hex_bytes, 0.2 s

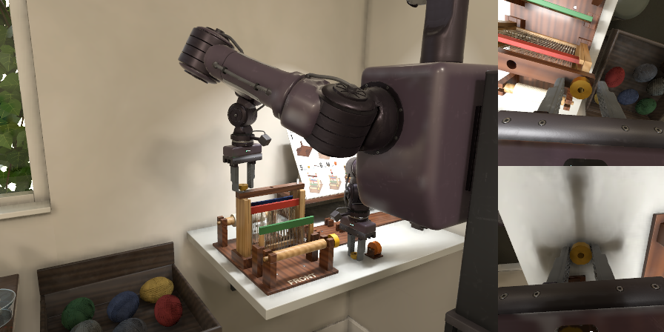R 343 523 1081, 0 100 0, -49 0 87, 29. L -18 280 1032, 0 100 0, -76 0 -65, 46. Base. Camera 537, 0 21 98, 100 0 0

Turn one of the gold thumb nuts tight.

7FE7FF71A800800800FFF800800800800800800951800800800
